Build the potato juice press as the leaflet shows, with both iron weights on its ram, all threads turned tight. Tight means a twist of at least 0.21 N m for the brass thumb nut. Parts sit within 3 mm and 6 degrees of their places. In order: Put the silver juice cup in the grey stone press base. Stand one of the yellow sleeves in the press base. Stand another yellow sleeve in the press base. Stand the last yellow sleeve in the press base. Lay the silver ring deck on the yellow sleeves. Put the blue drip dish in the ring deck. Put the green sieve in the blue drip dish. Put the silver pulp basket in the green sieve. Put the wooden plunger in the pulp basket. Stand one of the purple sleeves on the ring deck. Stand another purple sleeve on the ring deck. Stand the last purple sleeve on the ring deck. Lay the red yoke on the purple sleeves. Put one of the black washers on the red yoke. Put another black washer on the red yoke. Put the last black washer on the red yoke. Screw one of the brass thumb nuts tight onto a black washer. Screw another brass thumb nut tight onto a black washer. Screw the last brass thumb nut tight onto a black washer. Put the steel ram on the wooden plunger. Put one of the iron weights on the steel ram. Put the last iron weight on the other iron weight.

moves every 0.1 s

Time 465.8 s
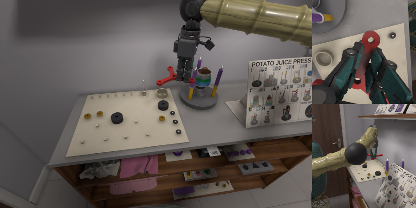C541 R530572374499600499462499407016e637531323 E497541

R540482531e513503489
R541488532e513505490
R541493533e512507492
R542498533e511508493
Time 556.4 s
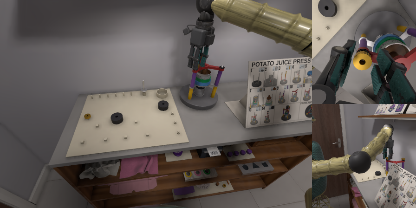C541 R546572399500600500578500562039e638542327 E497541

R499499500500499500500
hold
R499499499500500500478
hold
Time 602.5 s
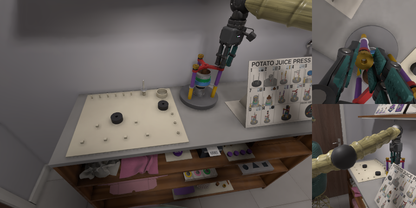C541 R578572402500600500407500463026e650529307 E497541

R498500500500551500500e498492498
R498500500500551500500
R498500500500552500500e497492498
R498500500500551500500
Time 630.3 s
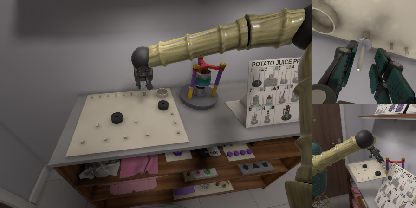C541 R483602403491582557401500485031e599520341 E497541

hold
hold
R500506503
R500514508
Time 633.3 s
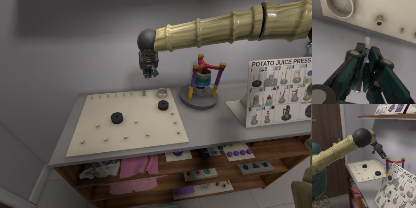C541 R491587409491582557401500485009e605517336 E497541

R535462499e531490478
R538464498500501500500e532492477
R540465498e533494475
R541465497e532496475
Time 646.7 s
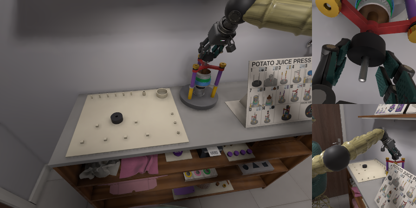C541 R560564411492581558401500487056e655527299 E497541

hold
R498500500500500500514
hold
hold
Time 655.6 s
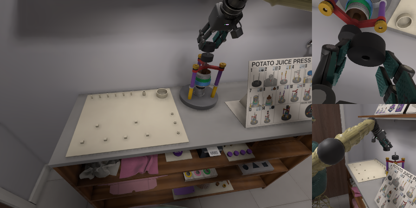C541 R553547395492582557401500486056e655520294 E497541

hold
R499498499
hold
hold
R505499512
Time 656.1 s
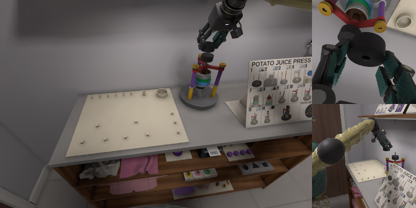C541 R553547395492582557401500486056e654520294 E497541

R511498525
R515499532
R515500531501500500500e498506509
R511502522502500500500
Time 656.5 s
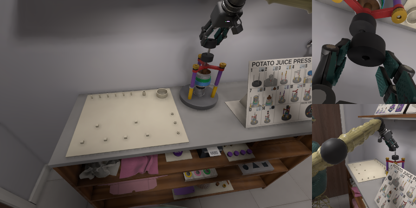C541 R558547407492582557401500486056e653521297 E497541

R506506513
R503508505
R501508501
R503505499
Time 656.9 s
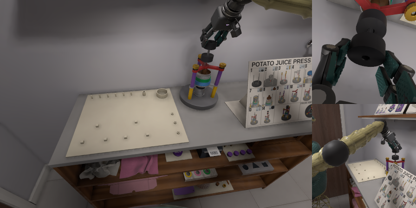C541 R560551411492581558401500486056e654523298 E497541

R506501499
R507499499
R506499499
hold
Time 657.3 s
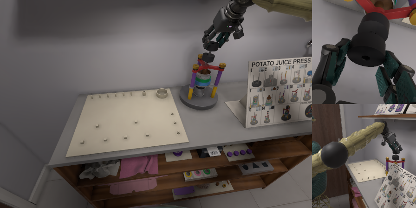C541 R563552411491581558401500486056e655524297 E497541

R500499499
R497502499
R494505499
R493508498
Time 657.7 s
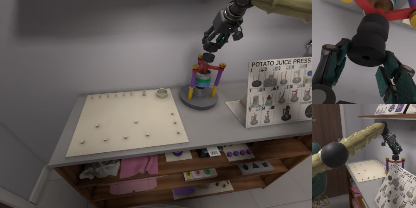C541 R562554411492581558401500486056e655524297 E497541

R493508498
R495507498
R497505499e500505503
R498502499
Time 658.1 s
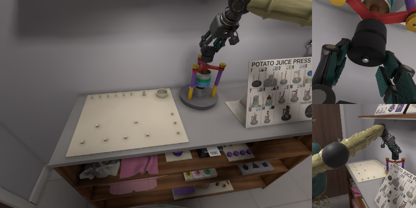C541 R561557411492581558401500486056e655525298 E497541

R499500500
hold
hold
R498500498
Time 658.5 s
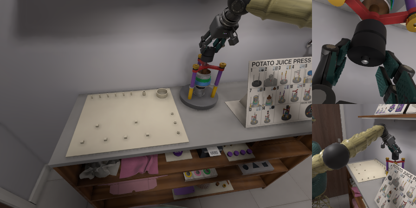C541 R560557411492581558401500486056e655526299 E497541

R498501498
hold
R499500500500500500514
hold
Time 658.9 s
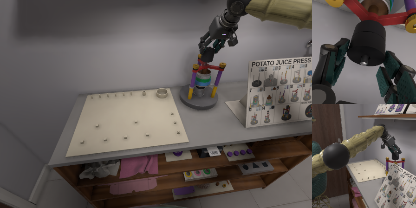C541 R560558411492581558401500486065e655526299 E497541

hold
hold
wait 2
R500489491
R502478483
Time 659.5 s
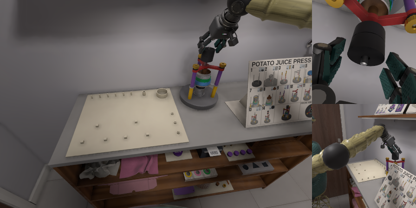C541 R560557409492581558401500486070e655525298 E497541

R502471478
R502472476499500500507
R503480470495500499500e506496487
R505487463492500499511e507499487
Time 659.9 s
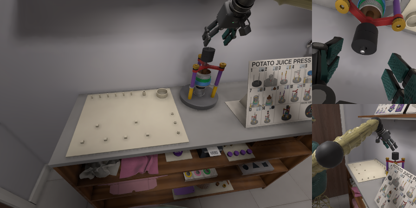C541 R562546399492582556401500486077e658523292 E497541

R506494459490500499500e507499487
R505497459490500498506e506499487
R504500464490500498500e505499490
R503501471491500499500e503499493
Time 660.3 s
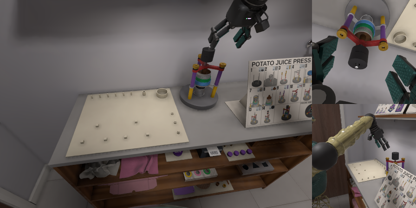C541 R564544382493589545401500486090e661523286 E497541

R502501484e501500497
hold
hold
R499500500499500499500
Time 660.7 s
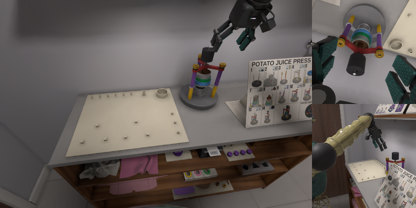C541 R565544378494591541401499486090e661523285 E497541

hold
hold
hold
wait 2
R500500501
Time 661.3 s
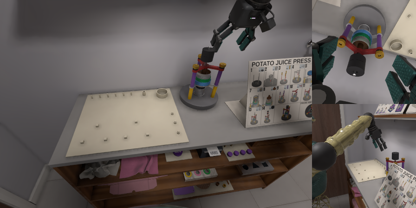C541 R565544378494591540401500486090e661522285 E497541

hold
hold
hold
hold
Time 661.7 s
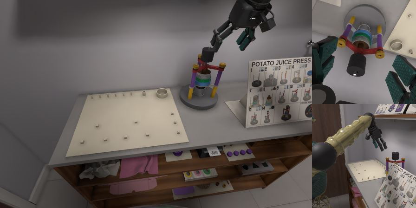C541 R565544378494591540401500486090e661523285 E497541

hold
hold
hold
hold
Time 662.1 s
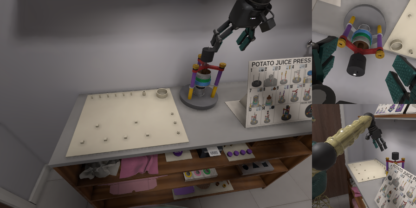C541 R565544378494591540401500486090e661523285 E497541

done
